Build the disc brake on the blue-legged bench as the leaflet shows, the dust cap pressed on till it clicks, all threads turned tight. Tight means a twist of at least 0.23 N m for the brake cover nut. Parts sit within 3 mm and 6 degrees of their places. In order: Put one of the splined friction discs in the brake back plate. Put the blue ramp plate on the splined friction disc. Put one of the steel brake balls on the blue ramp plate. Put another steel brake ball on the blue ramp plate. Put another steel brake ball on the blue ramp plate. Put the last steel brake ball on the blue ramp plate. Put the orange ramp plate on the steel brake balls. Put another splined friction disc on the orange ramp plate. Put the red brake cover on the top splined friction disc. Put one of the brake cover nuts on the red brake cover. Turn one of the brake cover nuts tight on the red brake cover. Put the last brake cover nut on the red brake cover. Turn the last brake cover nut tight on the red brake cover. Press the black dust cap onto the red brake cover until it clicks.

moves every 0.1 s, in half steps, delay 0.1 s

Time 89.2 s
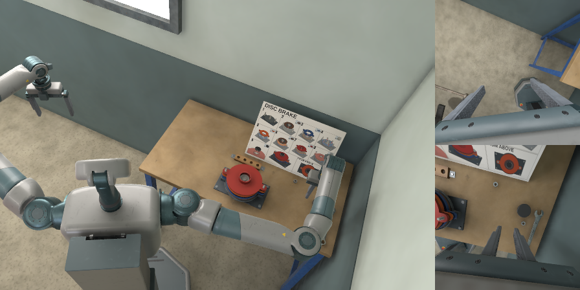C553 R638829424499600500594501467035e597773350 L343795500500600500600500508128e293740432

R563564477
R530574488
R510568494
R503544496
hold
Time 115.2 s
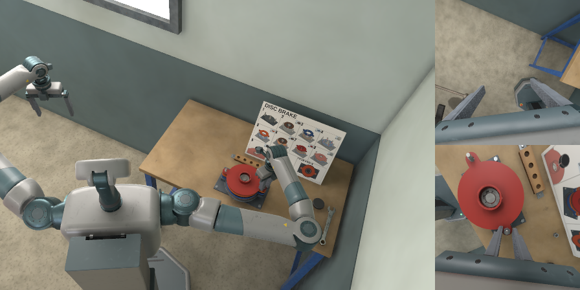C553 R583838442501600500572500569027e599773359 L343795500500600500600500508128e293740432

R499496498500350500500e501502502
R499496498500350500500
R499498498500348500500e501506502
R499498498500348500500
R499498498500348500500e501506506
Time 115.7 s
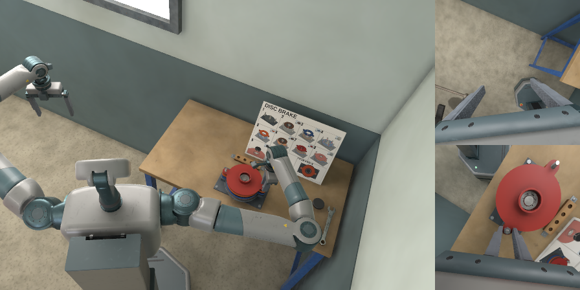C553 R584838442500600501477499597027e599773358 L343795500500600500600500508128e293740432

R498498497500350500500
R498498497500378500500
R498498497500422500481
hold
hold
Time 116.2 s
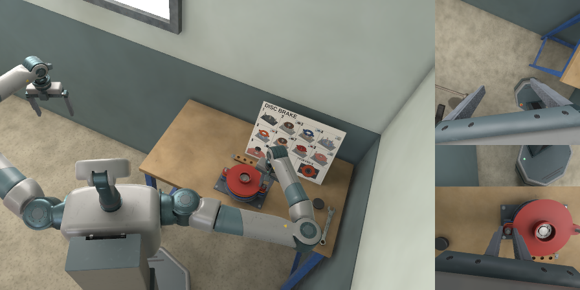C553 R583838442500600501413499549027e599773358 L343795500500600500600500508128e293740432

hold
hold
hold
hold
hold
R499498498500546500500e501504506
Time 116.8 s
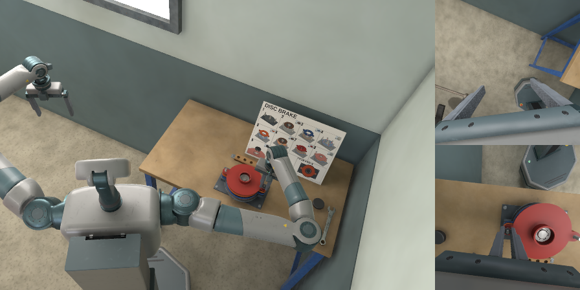C553 R583838442500600501411500546016e599773358 L343795500500600500600500508128e293740432

R499498498500592500500
R499498498500630500500e502506508
R499498498500644500500
R499498498500648500500
R499498498500650500500e501498506
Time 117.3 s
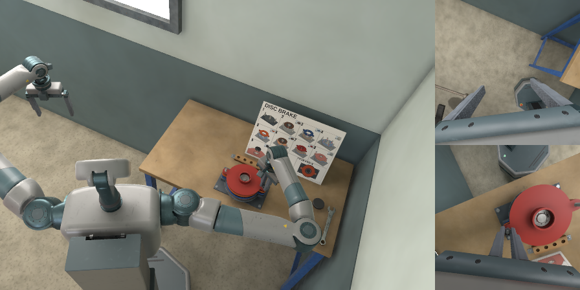C553 R583838442500600501460499592016e599773358 L343795500500600500600500508128e293740432

R499498498500650500500
R499498498500652500500e501500506
R500498500500652500500
R498498501500652500500e502500508
R498498501500650500500
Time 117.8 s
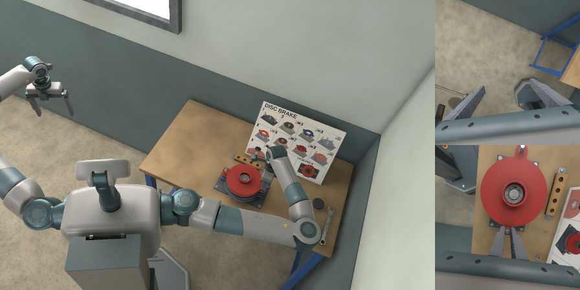C553 R583838442500600500559500581016e599773358 L343795500500600500600500508128e293740432

R498498501500650500500e502502503
R499498503502652499500
R501498502502652499500
R501498502502652499500e500498504
R501498502501652497500
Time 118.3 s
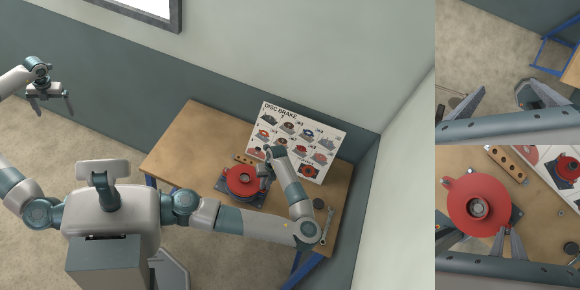C553 R583838442500600499600500491016e599772359 L343795500500600500600500508128e293740433

R501498502501652497500e501502506
R501498502501652497500
R501498502501650497500e501504506
R503498501499650498500
R503498501499652498500
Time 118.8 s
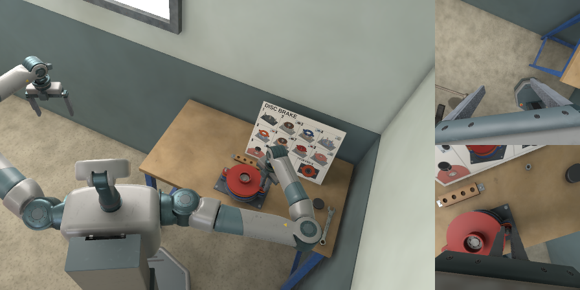C553 R583838442499600500552500414016e599772359 L343795500500600500600500508128e293740432

R503498501499652498500e501498506
R503498501499652498500
R503498501499652498500e502504503
R503498501499648498500
R502498499499614498500
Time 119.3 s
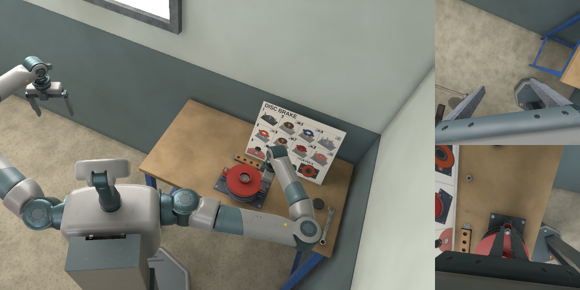C553 R583838442499600500444499417016e599772359 L343795500500600500600500508128e293740432

R502498499499570498511
hold
hold
hold
R498498497500496500500
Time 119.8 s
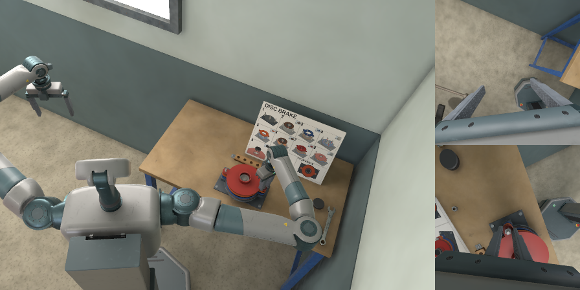C553 R583838443499600500415499447027e599772359 L343795500500600500600500508128e293740432

R498498497500462500500
R499498498500418500500e502504499
R499498498500380500500
R499498498500360500500e502508503
R499498498500352500500
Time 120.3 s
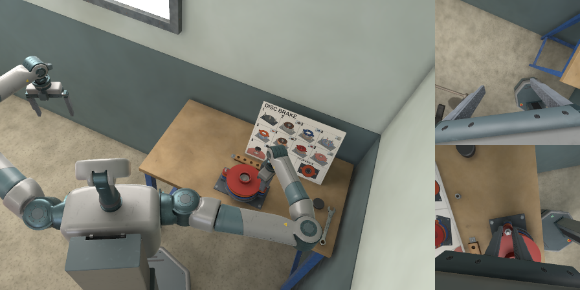C553 R583838442500600500446499416027e599772359 L343795500500600500600500508128e293740432

R499498498500350500500
R499496498501348502500e501502502
R499496498501348502500
R499498498501348502500e501506502
R499498498500350500500
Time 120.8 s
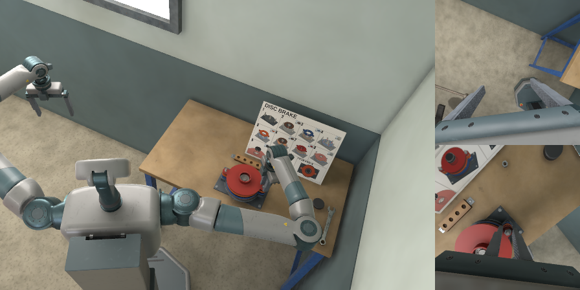C553 R583838442500600499535500406027e599772359 L343795500500600500600500508128e293740432

R499498498500350500500e502504499
R498498497500350500500
R498498497500348500500e501506502
R499498498500348500500
R499498498501348502500
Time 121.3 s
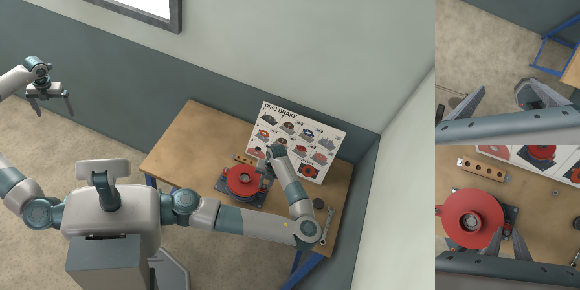C553 R583838442500600499598500482027e599773359 L343795500500600500600500508128e293740432

R499498498501348502500e501502497
R499496498501350502500
R499496498500350500500e501504502
R499498498500350500500
R499498498500348500500e501502502
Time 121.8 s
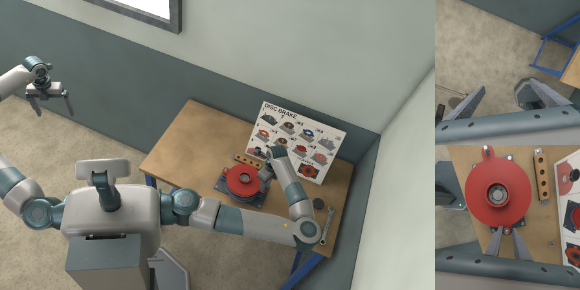C553 R584838442500600500565500576027e599773359 L343795500500600500600500508128e293740432

R499498498500348500500
R499498498500348500500e502504499
R498498497500348500500
R498498497500348500500e501508506
R499498498500350500500
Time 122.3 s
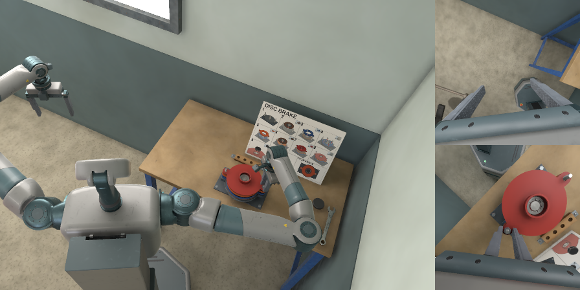C553 R584838442500600500458500591027e599773358 L343795500500600500600500508128e293740432

R499498498500378500500
R497498499500422500481
hold
hold
hold
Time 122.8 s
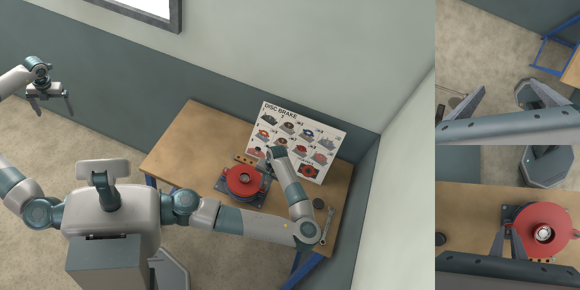C553 R583838443500600500412500548016e599773358 L343795500500600500600500508128e293740432

hold
hold
R500498496500544500500
R500498496500586500500e501502502
R498498497500620500500
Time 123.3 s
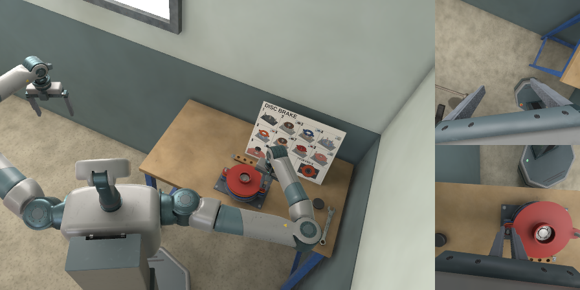C553 R583838442500600500421500561016e599773358 L343795500500600500600500508128e293740432

R498498497500634500500
R499498498500640500500e502502503
R499498498500642500500
R497498499500642500500
R497498499500642500500e501498506
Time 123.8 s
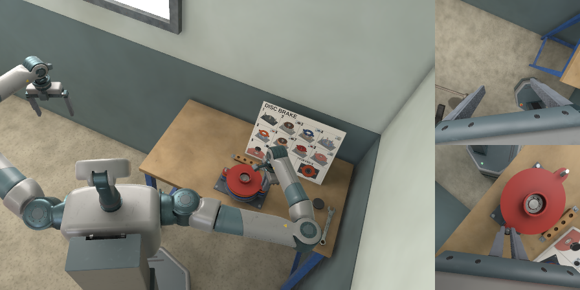C553 R584838442500600500494500600016e599773358 L343795500500600500600500508128e293740432

R497498499500642500500
R497498499500640500500e501504511
R498498501500640500500
R498498501500640500500
R498498501500642500500e501500511
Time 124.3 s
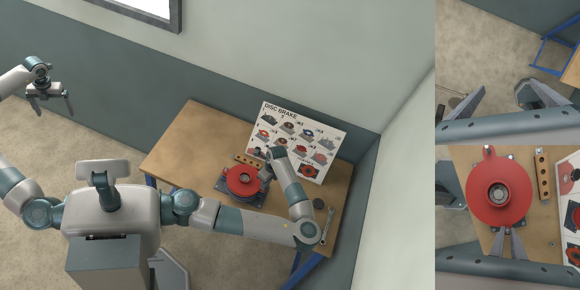C553 R583838442500600500584500554016e599773358 L343795500500600500600500508128e293740433

R499498503500642500500
R499498503500642500500
R499498503501638497500e502504508
R500498504501620497500
R502498503501600497500
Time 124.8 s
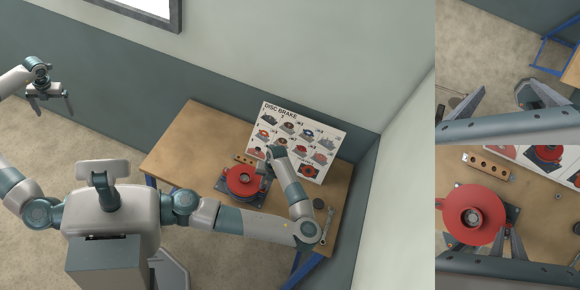C553 R583838442499600499596500471016e599772359 L343795500500600500600500508128e293740433

R502498503501584497500
R502498503501576497500
R502498503501572497500
R502498503501570497500e502504503
R504498503501570497500
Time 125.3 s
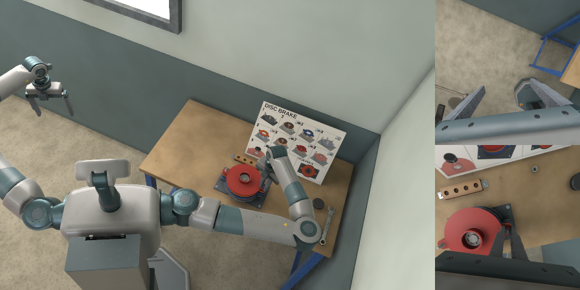C553 R583838442499600499561500421016e599772359 L343795500500600500600500508128e293740433

R504498503501570497500
R504498503501570497500
R504498503501570497500
R504498503501570497500
R504498503501570497500e501500506
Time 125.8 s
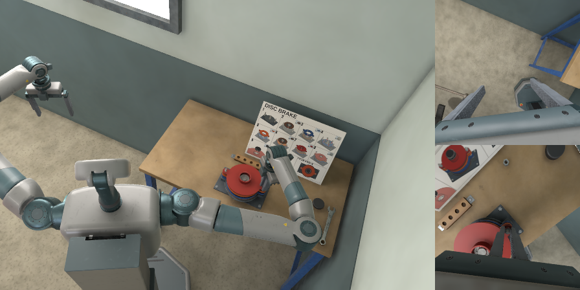C553 R583838442499600499518500402016e599772359 L343795500500600500600500508128e293740432

R503498501501572497500
R503498501500572500500
R503498501500572500500
R504498500500570500500e501504502
R504498500499558498500
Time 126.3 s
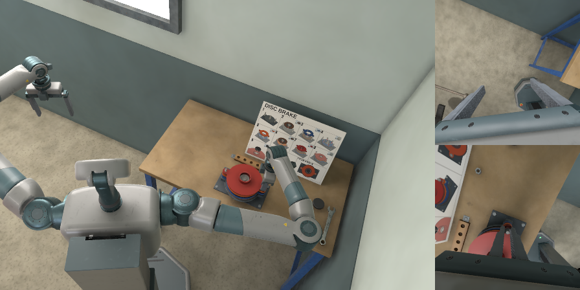C553 R583838442499600500471500404016e599772359 L343795500500600500600500508128e293740432

R504498500499544498500
R499498498500484500500
hold
hold
hold
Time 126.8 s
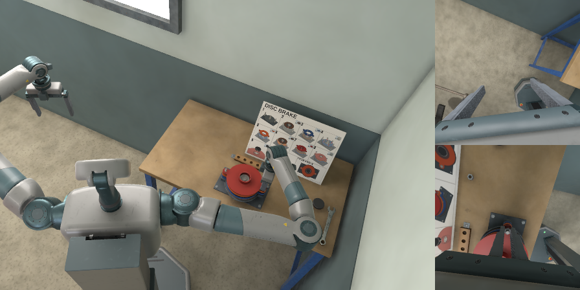C553 R583838442499600500466499406016e599772359 L343795500500600500600500508128e293740432

hold
R499498498500496500511
hold
hold
hold
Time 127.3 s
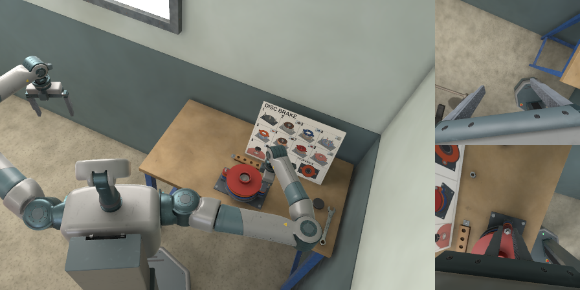C553 R583838442499600500470499405027e599772359 L343795500500600500600500508128e293740432

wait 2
R499476498
R502454499500496500500
R517442506502476499500
R534448516502450499500
R551464522500430500500
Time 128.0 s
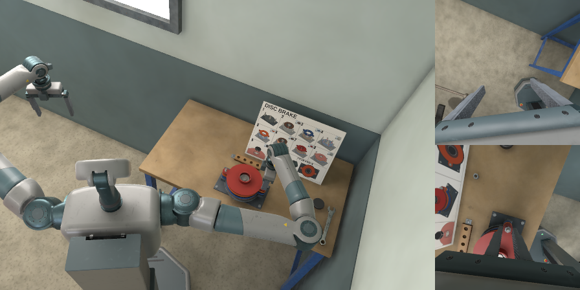C553 R584833443499600500473500404027e599771359 L343795500500600500600500508128e293740432

R558478527500418500503e506504527
R563486527500412500500e506508527
R562490530502410499500e505506529
R563494527502410499500e505506529
R563496527502410499504
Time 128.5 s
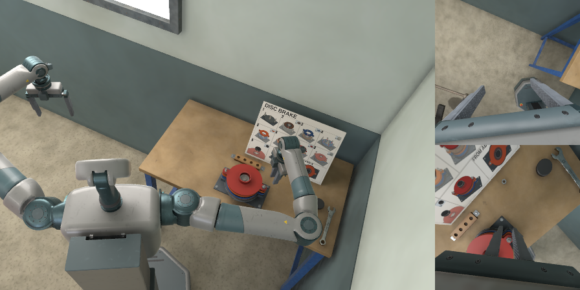C553 R596828449499600500532500405029e600772365 L343795500500600500600500508128e293740432

R564496529502410499500
R564496529502410499500
R564498529502408499500
R564498529502408499500
R564498529502408499500
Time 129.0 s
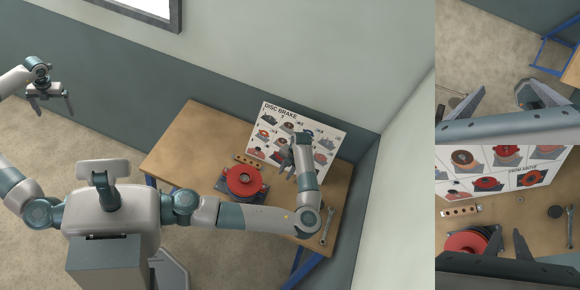C553 R609828455499600500581501442031e601772371 L343795500500600500600500508128e293740432

R564500529501410497503
R564502529501410497500
R562504530501410497500
R561508528500410500500
R560518526500412500500
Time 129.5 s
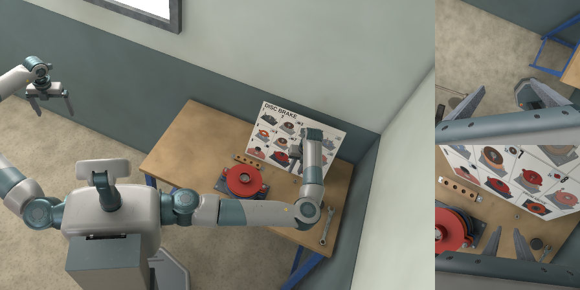C553 R621829460499600500600501494034e601772378 L343795500500600500600500508128e293740432

R547540519502432499500
R529562511501456497500e501510522
R514572504501478497500e502510508
R504566500e502510503
R502544499
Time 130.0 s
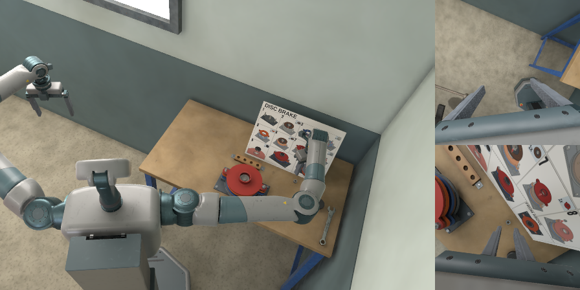C553 R630839464499600499593501537034e601773384 L343795500500600500600500508128e293740432

R499524498
hold
hold
hold
hold
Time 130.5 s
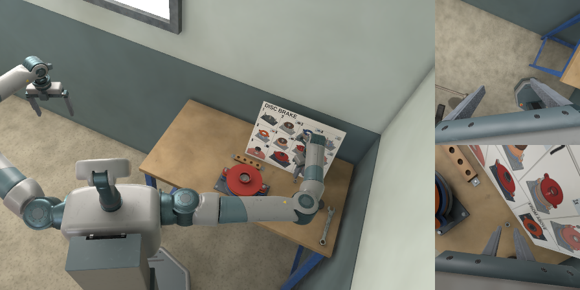C553 R630844464500600499593500537034e601773384 L343795500500600500600500508128e293740432

R497514499
R498534501
R497556502
R497568502
R497564502
R497554499
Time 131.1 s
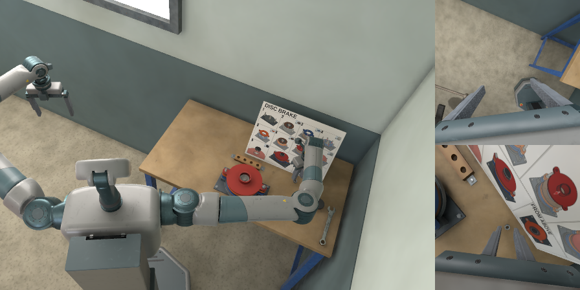C553 R630851465500600499593501537034e601774385 L343795500500600500600500508128e293740432

R499536498
hold
R499506498
hold
hold
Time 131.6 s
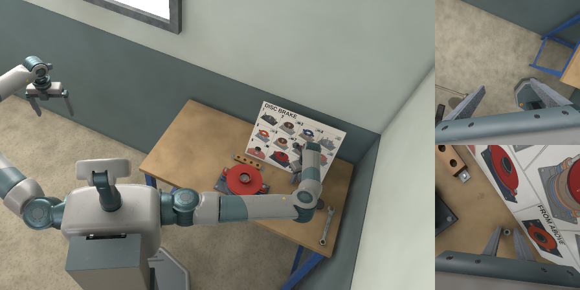C553 R630859465500600499593500537034e601774387 L343795500500600500600500508128e293740432

R497498499500500500478
hold
hold
hold
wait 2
R498474497
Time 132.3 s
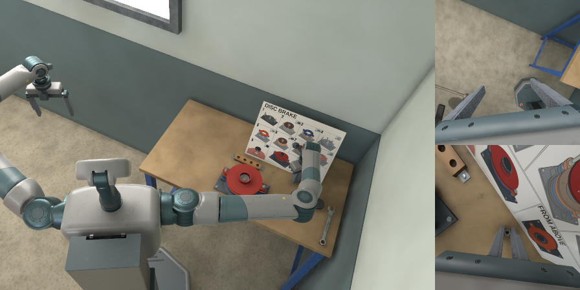C553 R630859465500600499593501537018e601774387 L343795500500600500600500508128e293740432

R498448497
R499412498
R495386498500496500500
R474378498500480500500
R450384496500458500500
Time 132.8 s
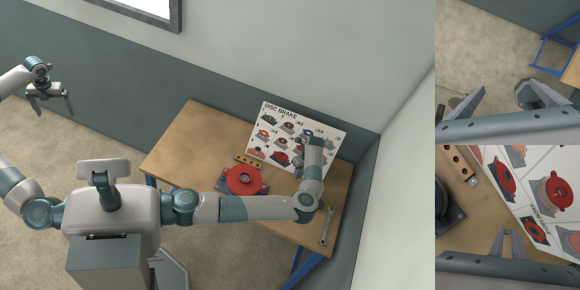C553 R629846465500600500592500538018e601773385 L343795500500600500600500508128e293740432

R424408494500438500500e503500485
R408432494500424500500e501504486
R399456494498418501500
R396472494498414501500
R394484495499414503500
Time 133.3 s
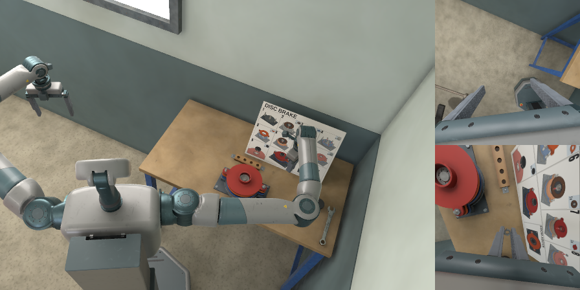C553 R614831465501600500566500575018e601773381 L343795500500600500600500508128e293740432

R394488495499414503500
R394492495499414503500
R394496495498412501500
R394498495498412501500
R394498495501412502500
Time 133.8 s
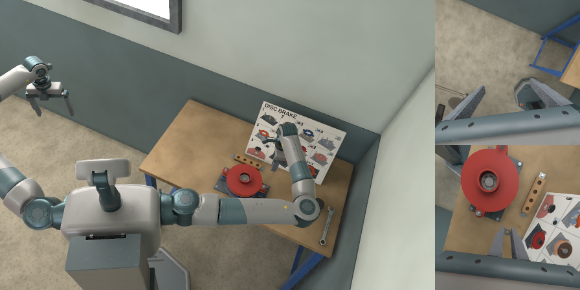C553 R591829464501600499506501600018e601772381 L343795500500600500600500508128e293740432

R394496495501414502500
R394496495499414503500
R394498495498414501500
R394498495498414501500
R394498495500412500500
